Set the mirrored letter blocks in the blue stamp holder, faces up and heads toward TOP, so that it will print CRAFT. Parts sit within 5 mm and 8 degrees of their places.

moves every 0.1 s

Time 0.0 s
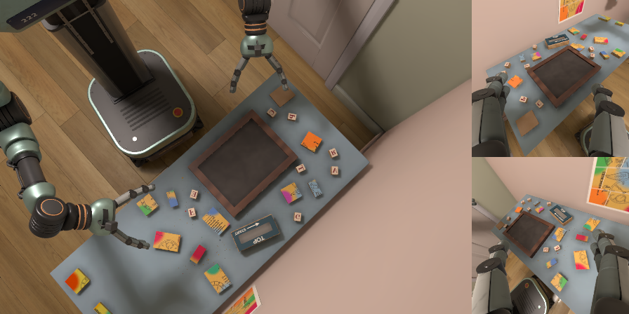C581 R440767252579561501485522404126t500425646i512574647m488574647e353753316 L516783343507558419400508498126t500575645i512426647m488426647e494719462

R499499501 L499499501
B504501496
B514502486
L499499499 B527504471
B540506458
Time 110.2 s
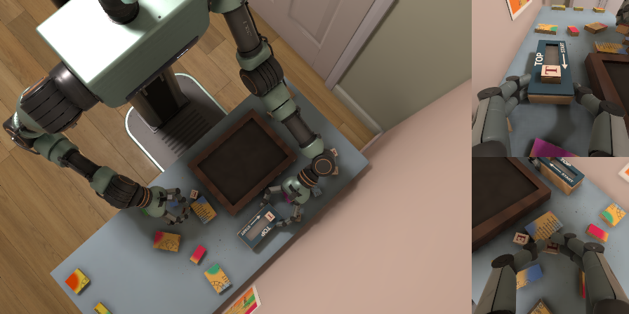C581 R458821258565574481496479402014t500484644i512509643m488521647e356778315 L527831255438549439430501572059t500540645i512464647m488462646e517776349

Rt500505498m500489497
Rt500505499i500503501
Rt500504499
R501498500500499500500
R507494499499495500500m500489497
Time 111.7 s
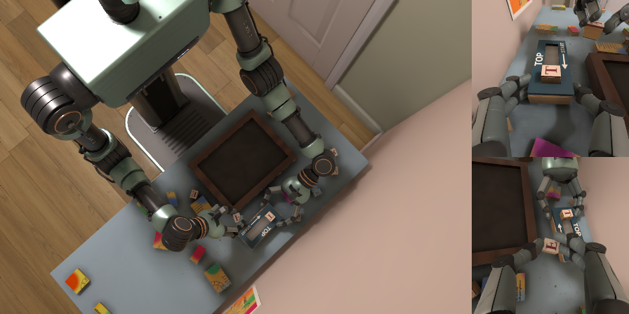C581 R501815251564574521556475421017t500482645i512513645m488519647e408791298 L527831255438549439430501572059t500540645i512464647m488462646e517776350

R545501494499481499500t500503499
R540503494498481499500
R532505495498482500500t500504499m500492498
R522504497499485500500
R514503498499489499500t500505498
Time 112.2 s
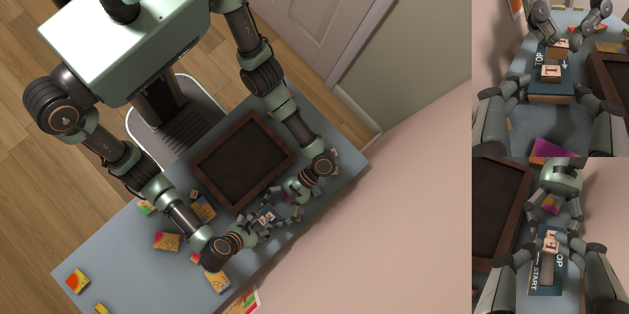C581 R518817249555574539578473443018t500481646i512514645m488519647e431782285 L527831255438549439430501572059t500540645i512464647m488462646e517776350

R506502499
R501500500500499500500
R499499501500500500500
R499499501
R499500501500500500500t500505499i500499500m500491497
R500504500502499501500
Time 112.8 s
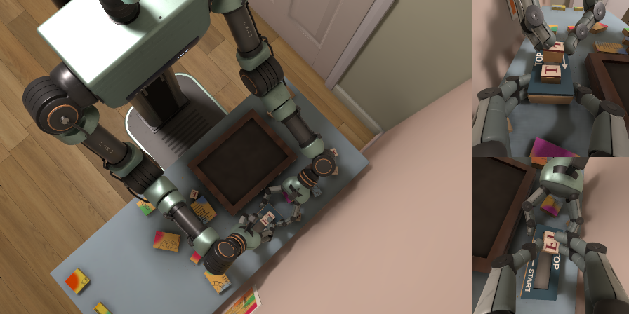C581 R519818249554574540579472445018t500481645i512514645m488519647e433781283 L527831255438549439430501572059t500540645i512464647m488462646e517776350

R500507499503497502500
R500508499m500492498
R500507500i500501500m500493498
R499505501t500504498
R500503501t500504499m500494498
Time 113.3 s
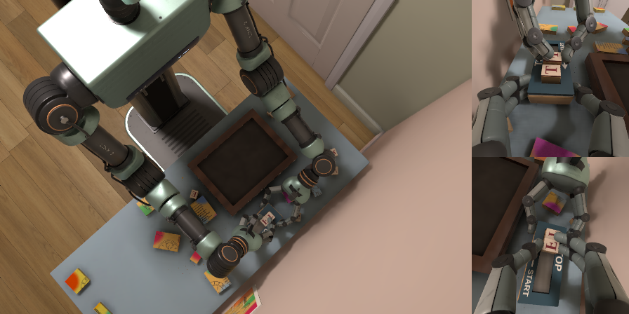C581 R519822248551574544581475447018t500481646i512514645m488519647e434779281 L527831255438549439430501572059t500540645i512464647m488462646e517776350

R500502502t500503499i500501500
R501500503t500504499m500493498
R501499503
Rt500505498i500499500
R501499502m500493498
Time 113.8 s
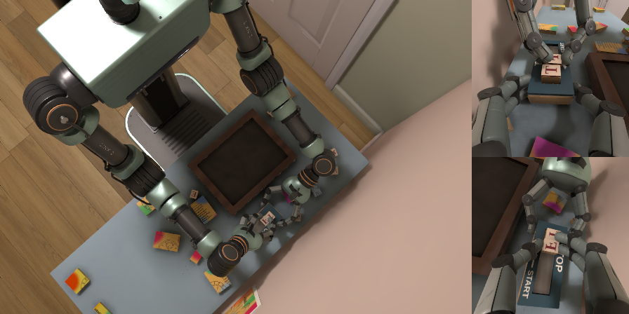C581 R520822249551574544581475447019t500481646i512514645m488519647e434779281 L527831255438549439430501572059t500540645i512464647m488462646e517776350

hold
Rm500492498
Rt500506499
hold
Rm500492497
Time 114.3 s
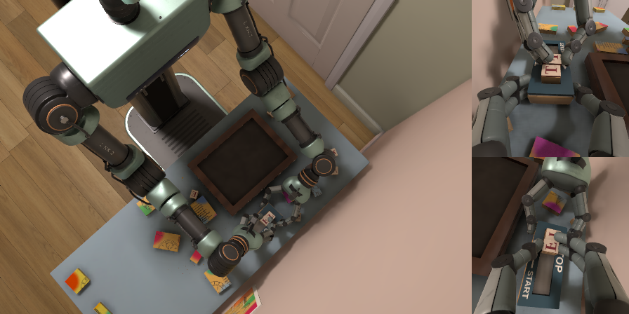C581 R520822249551574544581475447018t500481646i512514645m488519647e435779281 L527831255438549439430501572059t500540645i512464647m488462646e517776350

Rt500505498m500493497
Rt500504498i500501500
Rt500503499m500494499
R499497500m500494498
R497494499t500506498i500499500m500492498
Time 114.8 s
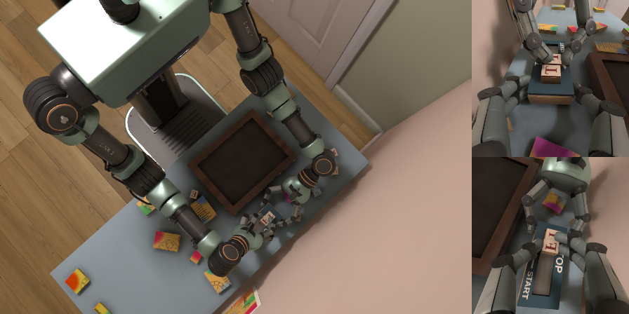C581 R520822249551574544581475447019t500481646i512514645m488519647e435779281 L527831255438549439430501572059t500540645i512464647m488462646e517776350

R496487498t500507498
R495482497
R488484491501502500500t500506498
R479489484502503499500
R468496477502505499500t500504499i500501500m500493498
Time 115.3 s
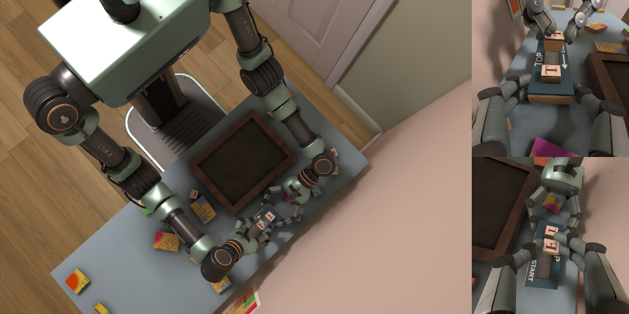C581 R515815245553573543579476444017t500482645i512513645m488519647e430780278 L527831255438549439430501572059t500540645i512464647m488462646e517776350

R461501471502507498500
R460508470503507498500
R461515472503507498500t500504499
R468521477502507498500
R477523484502507498500
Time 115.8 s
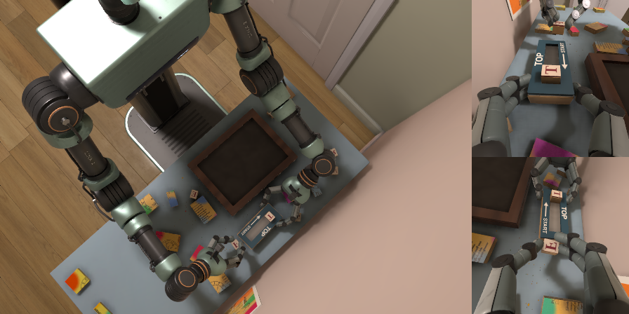C581 R496821230560569539571476434018t500481646i512514645m488519647e412781271 L527831255438549439430501572059t500540645i512464647m488462646e517776350

R486519491502506498500
R493515496501505498500m500494498
R497512499
R499510501
R500506501
